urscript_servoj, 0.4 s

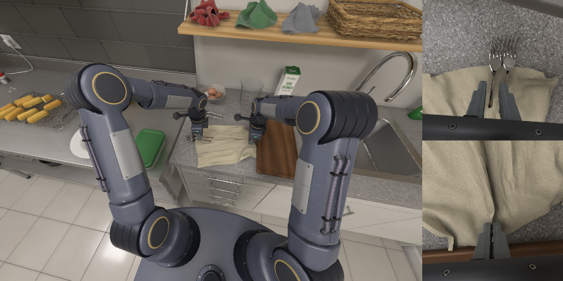R joints -30 48 -22 86 -4 53 106, 519 -89 22, 0 0 -100, 100 0 0, 2. L joints -2 36 10 97 -31 56 -51, 486 162 43, 0 0 -100, 99 16 0, 17. Torso joints 541. Base. Head 11 54. Camera 45 15 635, 58 12 -81, 20 -98 0
servoj([-0.5217, 0.8460, -0.3882, 1.5034, -0.0629, 0.9200, 1.8528]) # right
rq_move(250) # right
servoj([-0.0359, 0.6231, 0.1670, 1.6874, -0.5455, 0.9701, -0.8891]) # left
rq_move(216) # left
set_torso([0.541])
set_base([0.000, 0.000, 0.0000])
set_head([0.1986, 0.9366])

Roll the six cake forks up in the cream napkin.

rq_move(255) # right
servoj([-0.0276, 0.6680, 0.1503, 1.7019, -0.5685, 0.9113, -0.8751]) # left
set_base([0.000, 0.000, 0.0002])
